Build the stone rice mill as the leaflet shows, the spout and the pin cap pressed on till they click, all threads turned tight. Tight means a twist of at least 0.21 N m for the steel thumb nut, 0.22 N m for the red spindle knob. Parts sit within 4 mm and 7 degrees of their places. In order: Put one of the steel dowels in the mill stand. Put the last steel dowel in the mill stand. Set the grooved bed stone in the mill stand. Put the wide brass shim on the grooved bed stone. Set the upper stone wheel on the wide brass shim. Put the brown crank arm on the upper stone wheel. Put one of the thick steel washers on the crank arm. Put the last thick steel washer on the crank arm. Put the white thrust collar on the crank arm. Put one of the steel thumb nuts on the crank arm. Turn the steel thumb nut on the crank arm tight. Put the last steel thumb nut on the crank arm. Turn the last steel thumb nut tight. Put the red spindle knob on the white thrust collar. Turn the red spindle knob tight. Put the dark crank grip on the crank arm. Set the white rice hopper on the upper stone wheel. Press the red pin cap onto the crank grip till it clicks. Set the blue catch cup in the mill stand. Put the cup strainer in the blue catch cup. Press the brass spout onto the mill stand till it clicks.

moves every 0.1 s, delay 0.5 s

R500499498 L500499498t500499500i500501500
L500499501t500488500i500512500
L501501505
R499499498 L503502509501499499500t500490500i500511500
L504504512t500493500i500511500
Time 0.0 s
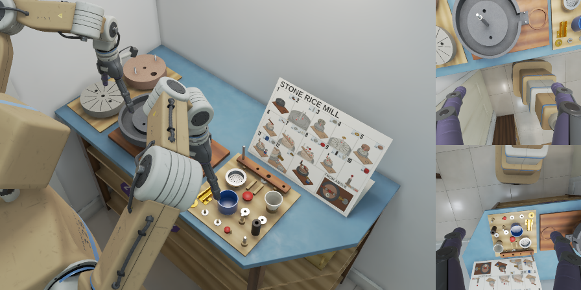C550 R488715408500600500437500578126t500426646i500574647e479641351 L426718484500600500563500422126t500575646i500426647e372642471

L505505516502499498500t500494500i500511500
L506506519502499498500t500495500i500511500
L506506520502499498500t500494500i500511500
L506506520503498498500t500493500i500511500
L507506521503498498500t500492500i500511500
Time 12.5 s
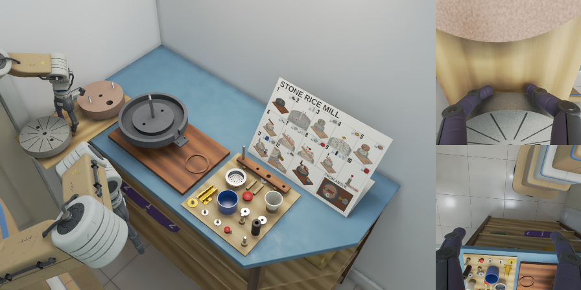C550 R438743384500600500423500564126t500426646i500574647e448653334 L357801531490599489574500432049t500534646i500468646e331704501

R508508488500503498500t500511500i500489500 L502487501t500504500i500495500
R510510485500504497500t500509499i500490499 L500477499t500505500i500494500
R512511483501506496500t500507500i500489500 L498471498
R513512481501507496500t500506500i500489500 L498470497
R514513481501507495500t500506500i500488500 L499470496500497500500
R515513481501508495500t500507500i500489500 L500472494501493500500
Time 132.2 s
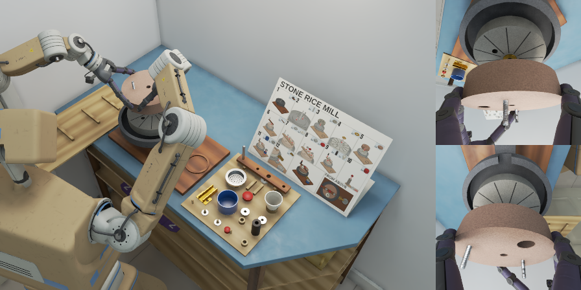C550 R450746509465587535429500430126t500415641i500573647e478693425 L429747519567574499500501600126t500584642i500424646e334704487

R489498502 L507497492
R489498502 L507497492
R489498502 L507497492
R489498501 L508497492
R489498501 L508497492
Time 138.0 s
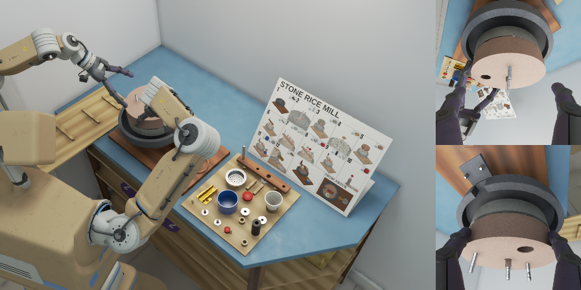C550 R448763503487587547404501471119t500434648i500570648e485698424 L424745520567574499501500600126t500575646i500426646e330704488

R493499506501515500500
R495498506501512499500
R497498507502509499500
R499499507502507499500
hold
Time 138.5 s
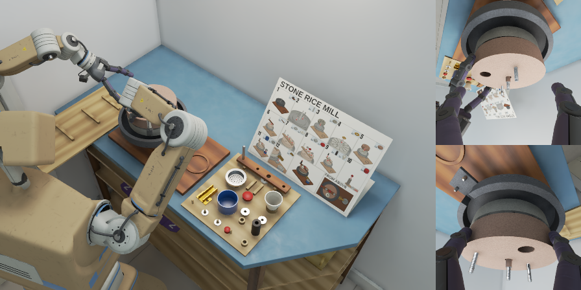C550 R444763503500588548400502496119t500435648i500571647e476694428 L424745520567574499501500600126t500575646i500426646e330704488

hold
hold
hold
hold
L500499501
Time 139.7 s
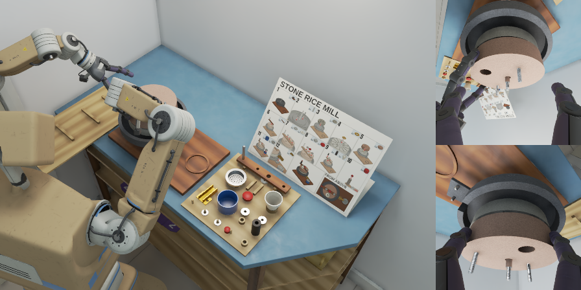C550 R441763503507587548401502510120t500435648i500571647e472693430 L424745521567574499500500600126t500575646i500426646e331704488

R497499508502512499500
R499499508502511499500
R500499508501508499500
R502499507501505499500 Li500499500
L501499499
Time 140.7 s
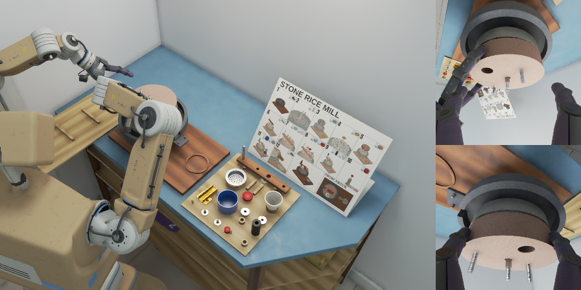C550 R438763503516587546404503528121t500434648i500572647e463693434 L424745521568574499501501600126t500575646i500428647e331704488

Rt500511502 Li500498499
R499498498500500500500
hold
hold
Li500501500
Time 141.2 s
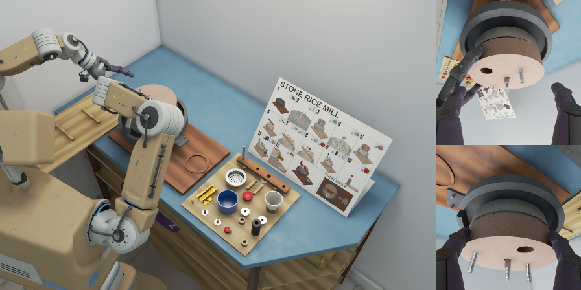C550 R438763503515588546404502526120t500433648i500570648e464692433 L424746521567574499501501600126t500575646i500426647e331704488

R499499499
hold
Rt500510501i500485502
hold
hold
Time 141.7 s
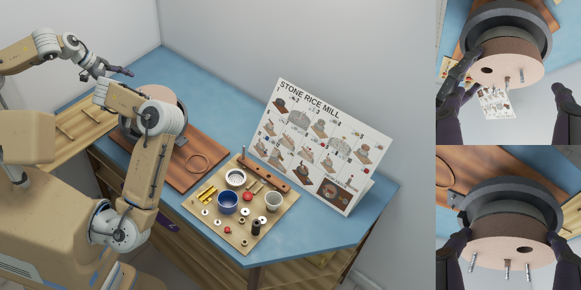C550 R438763502514588546404502526115t500435648i500567648e464692433 L424745521567574499501501600126t500575646i500425646e330704488

R503499505501502499500t500505501i500492502 L490504499499499502500t500489500i500512500
R506499510502504499500t500500501i500500501e492500503 L479510498497497504500t500488500i500513500
R505499508t500497500i500501501e493498501 L469515498494495508500t500489500i500512500
R503499503t500496501i500498502e496497499 L464518499493494511500t500492500i500512500
R502500497t500498501 L464519499492493513500t500494500i500512500
R501500494 L466518497492492513500t500495500i500512500
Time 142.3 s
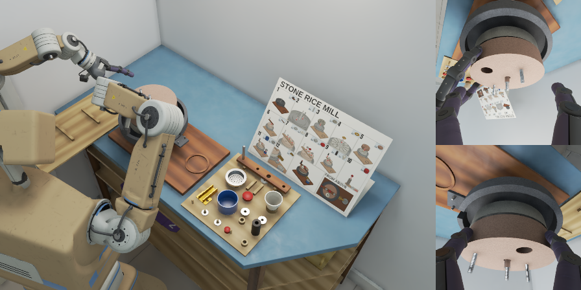C550 R438763503515588546404503528114t500437648i500567648e464692433 L422747521566575499499501600119t500568647i500433647e329704489

R501499494i500492503 L468516496493491512500t500494500i500512500
R500497494i500492503 L468516496493491513500t500493499i500512500
R500488496i500491503 L469517497493491513500t500492499i500512500
R501479497499501500500i500492503 L470518497493490512500t500492500i500505500
R505476492497503502500i500492503e495488488 L469518497494489512500t500491500i500504500
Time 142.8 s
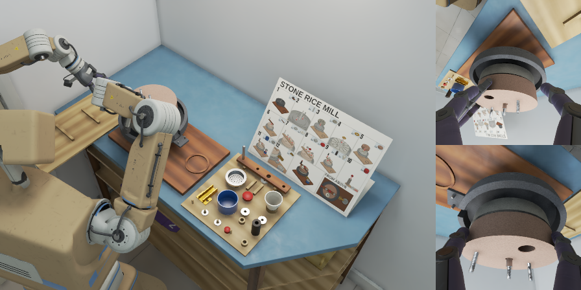C550 R438763503516587547404502529126t500431648i500574647e463690432 L405756521553585496487512598090t500557647i500450647e322703490

R509478484495505504500e499486483 L468517498495489512500t500491500e499497498
R516481470492508507500e510488480 L468517497495489512500t500491500e499496498
R522485458489510508500t500496499i500503498e519491478 L467517497495489512500t500498500i500506499e499497498
R524487454489511508500i500508497e519490473 L467517497496490512500t500497500i500501500e499498499
R524488453489512508500t500496498i500509496e518492473 L466517498497490513500t500496499i500506499e500499500
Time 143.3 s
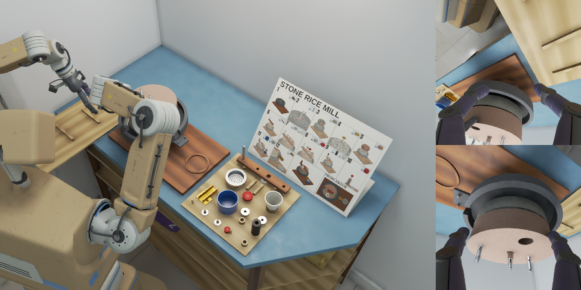C550 R439756500516588544405502532119t500431648i500567650e462687428 L387767520533594493464519591063t500543646i500463647e320703490

R523488453488513508500e514492473 L464518497497489513500t500498500i500498500e501499499
R523488454487513508500e509493474 L465519498498489514500e503500500
R522488455486512507500t500499500i500502500e506494478 L467519498498490514500
R522488455486512506500t500499500i500501500e502494479 L470519498498491513500
R520490460488510504500e498493480 L477519498499492511500
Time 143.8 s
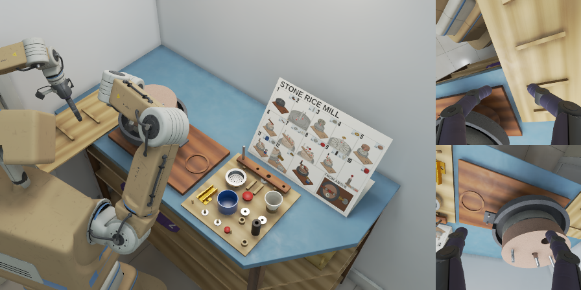C550 R450749478510596525413496549126t500427647i500571648e471681414 L368777519513599490443516581050t500535646i500468646e317701490

R517491466491507503500e497494484 L483518498500493510500
R512493474494504502500e498496489 L490516498500496507500
R508496482496503501500 L497513498500498503500
R504498491 L500507499
R501499496
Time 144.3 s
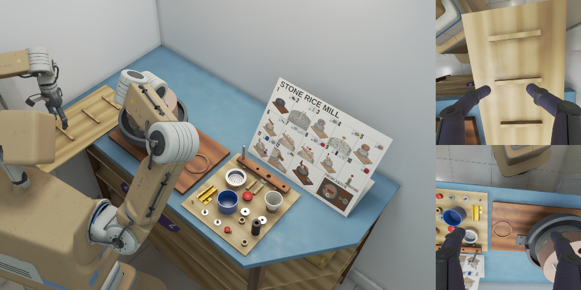C550 R461744458502600505424499565126t500425646i500574647e475677400 L354786519495599487429505570054t500536646i500465646e317703491

hold
hold
hold
L499499499
R500498500
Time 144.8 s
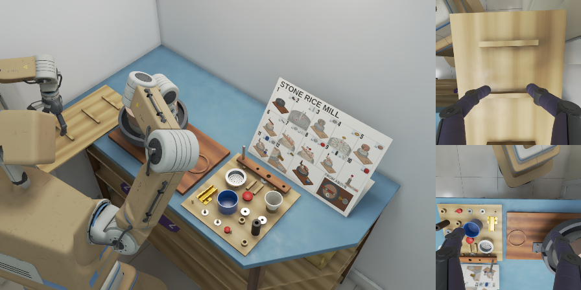C550 R465742450500600499427501569126t500425646i500573647e475677395 L351792518489599487426500567054t500536646i500465646e319706492

R501498501 L499499498
hold
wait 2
L498508498
L497517498500501500500
L498520500501501500500
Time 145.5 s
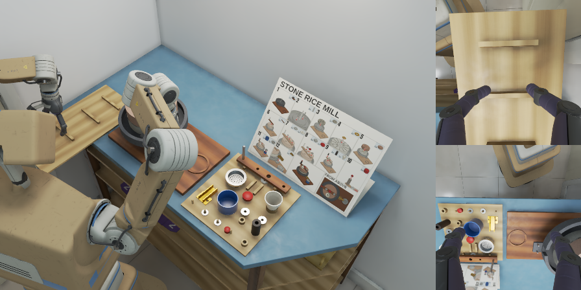C550 R465742450500600498427501569126t500425646i500573647e474676396 L351792518489599487426500567054t500536646i500465646e319706492

L502517503502500499500
L506510507503500498500
L510502512504500496500
L514499517506500495500
L518498523507500493500
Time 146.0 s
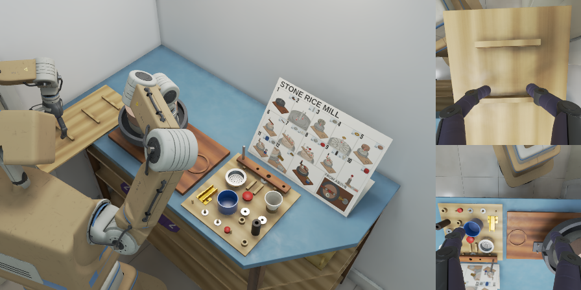C550 R465742450500600498427501569126t500425646i500573647e474676396 L351798518489599487426500568054t500536646i500465646e318710494

L522498527508500492500
L524498530509500492500
L525499531510500491500i500500501
L525499530510500491500
L525499531510500491500
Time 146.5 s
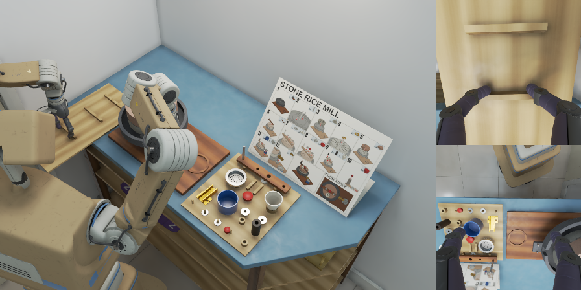C550 R465742450500600498427501569126t500425646i500573647e474676396 L358801528497600496426500567054t500535646i500465646e320713495

L525499531510500491500
L525499530510500491500
L525499530510500491500
L523499529510500492500
L522499528509500492500
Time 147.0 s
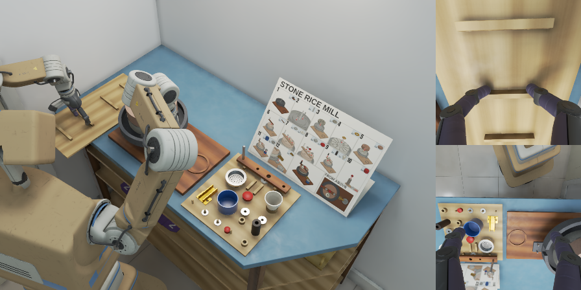C550 R465742450500600498427501569126t500425646i500573647e474676396 L371801543511599511426501567054t500535646i500465647e325717496

L520499524508500493500i500501499
L516499519507500494500
L511499514506500496500
L508498510504500497500
L504499505502500498500i500499500
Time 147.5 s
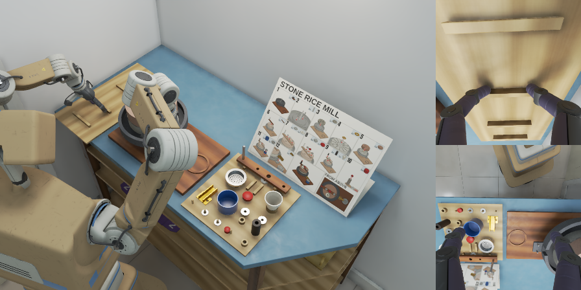C550 R465742450500600498427501569126t500425646i500573647e474676396 L384801560525593527426500568054t500535646i500465647e332725496

hold
hold
hold
hold
hold
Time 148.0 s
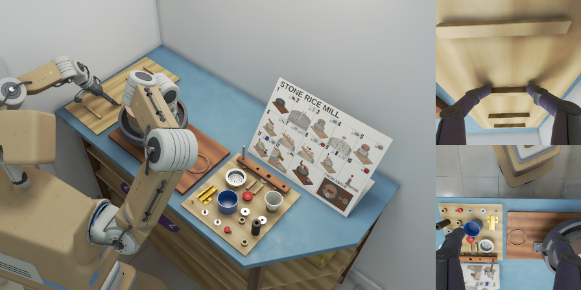C550 R465742450500600498427501569126t500425646i500573647e474676396 L390801568531589534427500568053t500535646i500466646e337730496

L498499497
hold
hold
L498499498
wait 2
R499506499500496500500t500512500i500489500 L497499496t500504500i500496500
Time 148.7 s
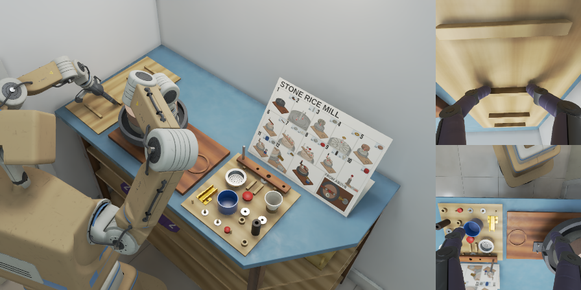C550 R465742450500600498427501569126t500425646i500573647e475676396 L390801567532589534426500568054t500535646i500465646e337730496

R498514499500492500500 L496497495
R498519499500489500500t500510499i500490499 L496491496
R498521499500486501500t500507499i500490499 L498483496
R499520499500485501500t500506500i500489500 L498477493499501502500
R499519499500484500500t500506500i500488500 L498474487498502504500
R498518499501484500500t500506500i500488500 L498474478497504505500
R498517499501485500500t500507500i500489500 L498476471496505506500
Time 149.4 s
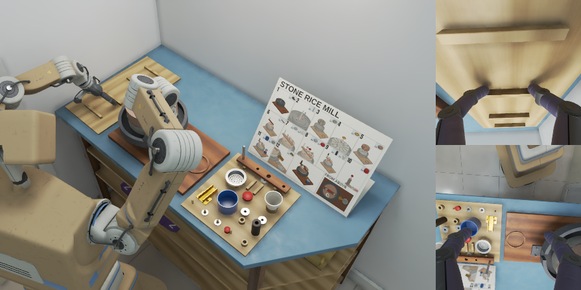C550 R465747450500600498421501561108t500437646i500562647e478678396 L389800567532588534426500568061t500539646i500462646e334728496

R498516499500485501500t500508500i500488500e512511509 L497477467496506507500
R498515499500484501500t500508500i500488500 L497478465496506507500
R499516499501484500500t500508500i500490500 L497478464495506507500
R499515499501485500500t500508500i500495500 L497479464495507507500
R498515499500485500500t500508500i500497500e507509509 L498479464495507507500
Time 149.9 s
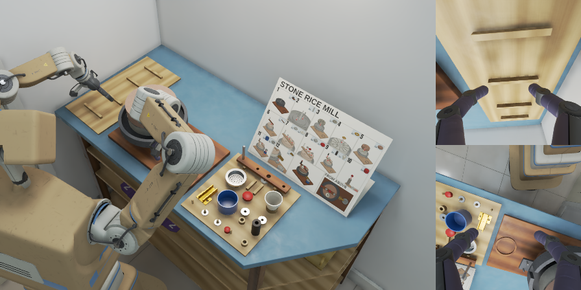C550 R465759450500600498406501534078t500449646i500543647e484683398 L389787557526592529431497572061t500539646i500461646e334718494

R498515500500484500500t500501500i500498500e509512511 L498478465495507507500
R498515500501484500500t500503500i500492499e508511510 L498478466495507506500
R499515499501484500500t500505500i500499500 L497477466495508506500
R498515499500485500500t500505500 L497477466495508507500
R498516499500485500500t500505500 L497477466494507507500
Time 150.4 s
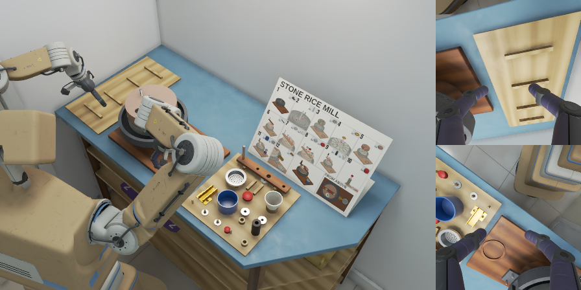C550 R464768450500600498400500506054t500462646i500532647e489687401 L388776539518596519441495580061t500539646i500461646e334706488

R499517500501485500500 L498478467494507506500
R499518500501484500500 L498478466494507505500e513484478
R498518499500484500500 L498480467495506505500e511484477
R498518499500486500500 L497482471496504504500e509487480
R498517500501488500500 L497485476496503503500e507491484
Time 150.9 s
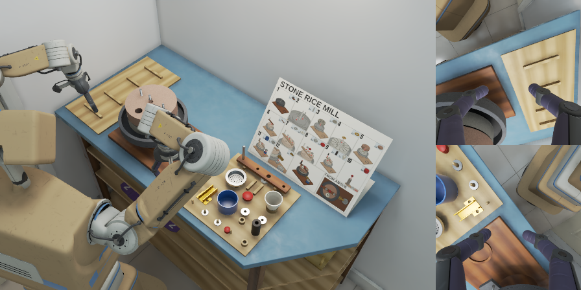C550 R464777451500600499403500478047t500467646i500530647e492692405 L387764522508599509452496588061t500539646i500461646e337697480

R498516500501490500500e507515511 L497488480497502502500e505492486
R498512500500493500500e507514510 L498491485498502502500e503494490
R499509499500495500500 L498494489e502496493
R499504499
hold
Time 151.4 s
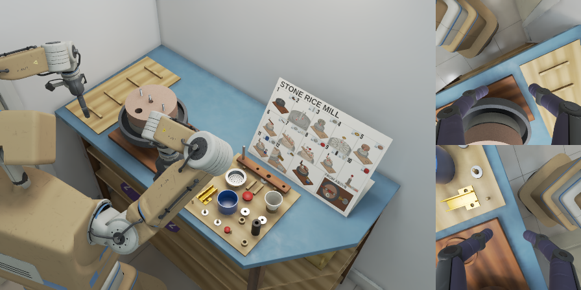C550 R464787451500600500412500453046t500468646i500531647e494696409 L387755507501600502460499592061t500539646i500461646e341689469

hold
hold
hold
hold
R498498500
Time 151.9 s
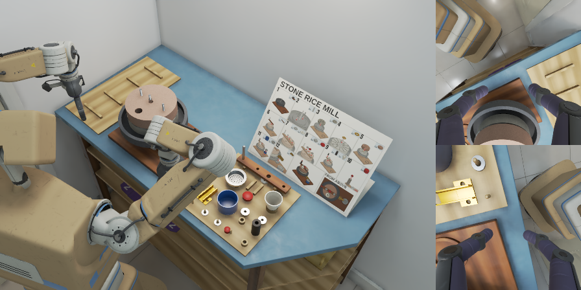C550 R464791451500600500415500448046t500468646i500531647e496700412 L387753504500600500462500592061t500539646i500461646e340686466

hold
L498499500
hold
L499499499
hold
R499497499 L499498499
R499494499e503501502 L498494499e502497500
R499489499e505501503 L498489499e502492500
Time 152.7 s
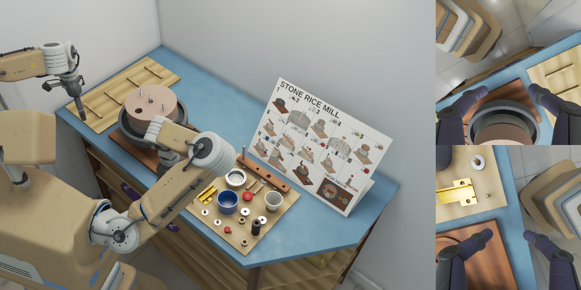C550 R464791451500600500414500448046t500468646i500531647e496700412 L386753504500600500462500592061t500539646i500461646e341686466

R499485499e505497504 L498485498e502488500
R498481499e503492504 L498482498e503485500
R498477500e503489503 L498477499e504482498
R499472500e502486502 L499473499e506481496
R499471499e502485501 L499472499e507481495
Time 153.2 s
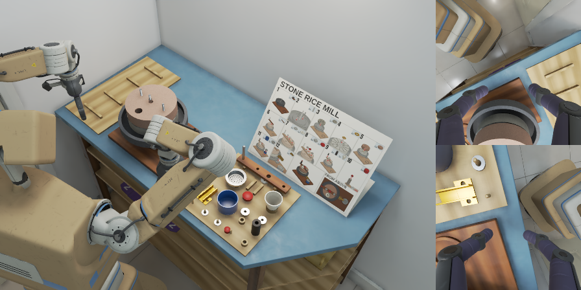C550 R464788451500600500414500448046t500468646i500531647e497700412 L387751504500600500462500592061t500539646i500461646e341684466

R499474499e501484502 L498475499e505481497
R498478499e500485502 L498478499e503482499
R498478500e500485502 L498479499e503483499
R499479499e501485502 L498479499e503483500
R499478499e501484502 L498479499e503482500
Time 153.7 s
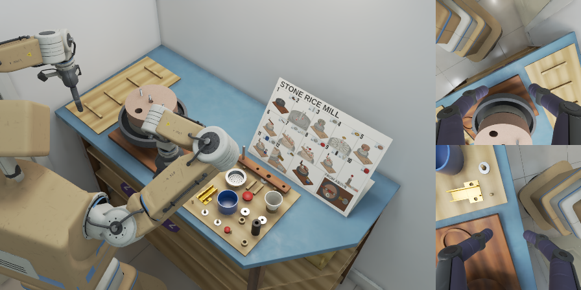C550 R464776451500600500414500448046t500468646i500531647e499694413 L387738503500600500462500592061t500539646i500461646e342674464

R499477499e500484502 L499478499e503482499
R498477499e500484502 L499478499e503481499
R498477499e500484502 L498477499e503481500
R499478499e500483502 L498479499e502482501
R499477500e500482502 L498477499e503481500
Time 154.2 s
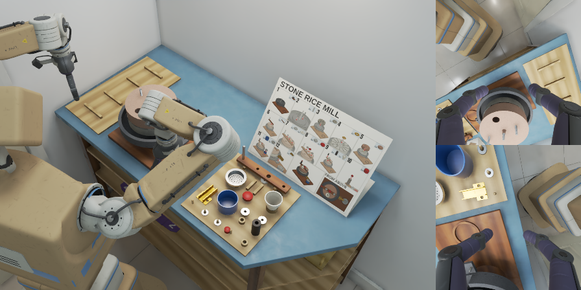C550 R464766451500600500414500448046t500468646i500531647e499685413 L386728504500600500462500592061t500539646i500461646e343663463

R499477500e500481502 L498477499e503481499
R498478499e499481501 L498478499e502481500
R498478499e499481501 L498480499e502482500
R498477499e499480501 L498479499e503482500
R499478499e499480501 L498479499e503482500
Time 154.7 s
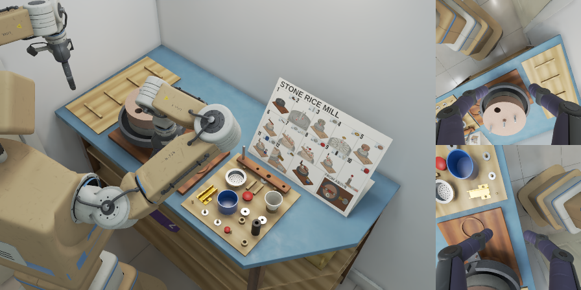C550 R464755451500600499414500448046t500468646i500531647e500676413 L387717504500600500462500592061t500539646i500461646e344652462

R499479499e500480501 L498479499e503482501
R499477499e499479501 L498477499e503481500
R498477499e499479501 L499478499e502481500
R498478499e499480501 L498479498e502481500
R498479499e499481501 L498480498e502482501
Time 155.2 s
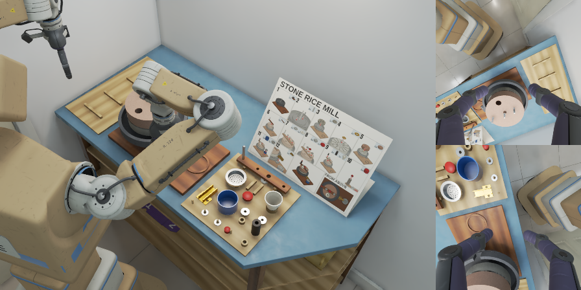C550 R464743451500600500414500448046t500468646i500531647e499665413 L387706504500600500462500592061t500539646i500461646e344641461

R499479500e500480501 L498479499e502482502
R499482500e500481502 L498482499e500481504
R498487499e500486502 L498487499e500485504
R498492498e500493502 L498493499e501493502
hold
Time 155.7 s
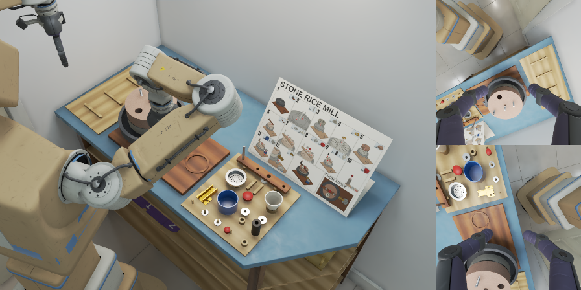C550 R464732451500600500414500448046t500468646i500531647e499654413 L387695504500600500462500592061t500539646i500461646e344630461

hold
hold
B500500506
B500501521
B500501539
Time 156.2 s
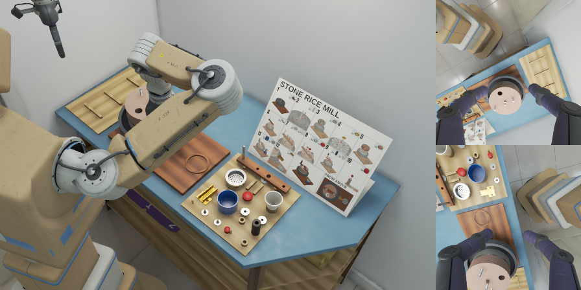C550 R464726451500600499414500448046t500468646i500531647e499648414 L387688504500600500462500592061t500539646i500461646e343623462

B500502553
B500502562
B500502563
B500502559
B500502547
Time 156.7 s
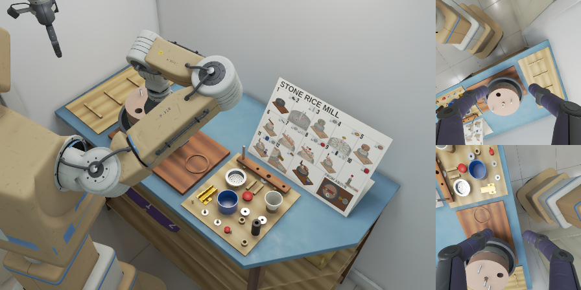C550 R459726458500600500419500442046t500468646i500531647e498648421 L378688505500600500455500589061t500539646i500461646e339623460

B500501531
R499498499
hold
hold
hold
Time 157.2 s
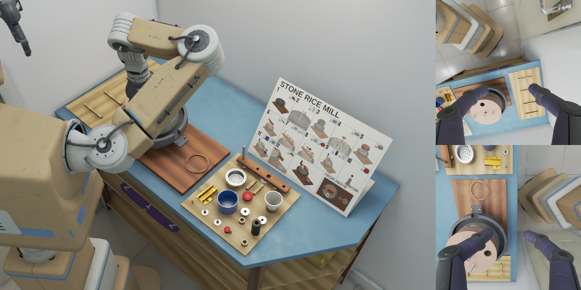C550 R445726473500600499431500427046t500468646i500531647e489648446 L356688504500600500439500579061t500539646i500461646e326623452

hold
R510505499e507500494 L498505498
R524513499501500500500e515500485 L498512498500501500500
R536520499501500501500e522502478 L499518498500502500500
R543524499502500502500e524509476 L499522497500503500500
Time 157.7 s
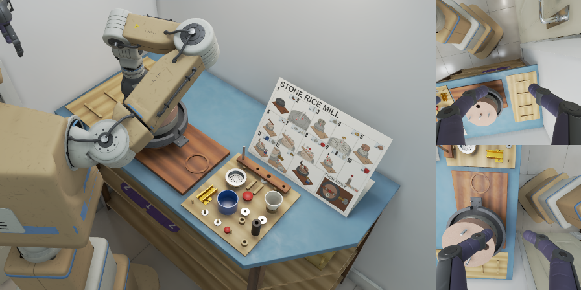C550 R443726475500600500433500426046t500468646i500531647e488648449 L354688503500600500437500578061t500539646i500461646e324623451

R545526500502500502500e527518476 L498526497500504500500
R545527500502500502500e525524477 L498528497500504500500
R546528499503500502500 L498530498500505499500
R545528499503500501500 L498529498501505499500
R545528499503500501500 L498529497501505500500
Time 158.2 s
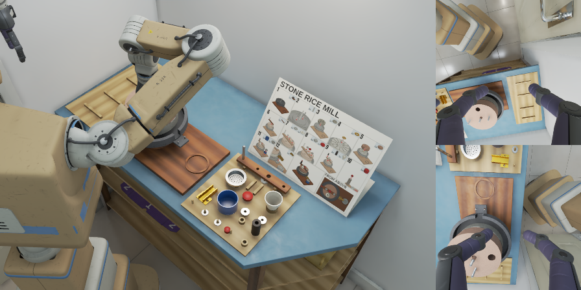C550 R457734475498600501433499426046t500468646i500531647e497649440 L354696503500600500439500579061t500539646i500461646e321625454

R545528500503499502500 L498529496500505500500
R547528500503500502500 L498530496500506500500
R546526500503500501500e507523488 L498528497500506499500
R546526500503500501500e506522491 L498529497500505499500
R546526500503500502500 L498529496500505500500
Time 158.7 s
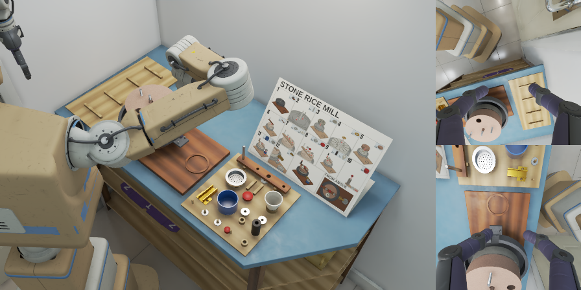C550 R481749476494600504433499426046t500468646i500531647e508662428 L354711503500600500446500584061t500539646i500461646e315631461

R547525500503500502500 L498528496500505500500
R547525500503500501500 L498526496500504500500
R547527501503500501500 L497523497501503500500
R543527502503500501500 L498520497501503500500
R536527501503500501500 L498516497
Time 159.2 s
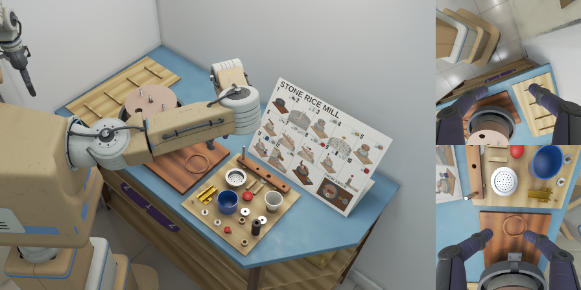C550 R509766476488599508434499425046t500468646i500531647e512673421 L354729501500600500456500590061t500539646i500461646e312638467

R527526501503500501500 L498512497500502500500
R514523500502500501500 L498509498
R503518500 L499506498
R498509500 L499503498
hold
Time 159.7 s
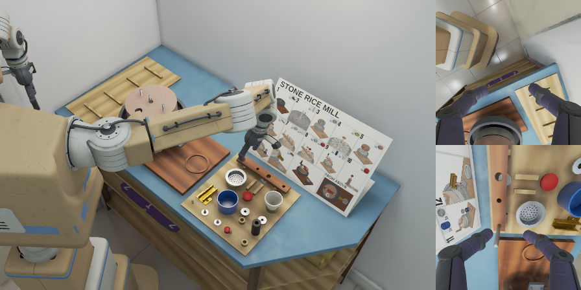C550 R532781477485598512434499425046t500468646i500531647e508682430 L354741501500600500460500592061t500539646i500461646e312645471

hold
hold
hold
hold
R497497499
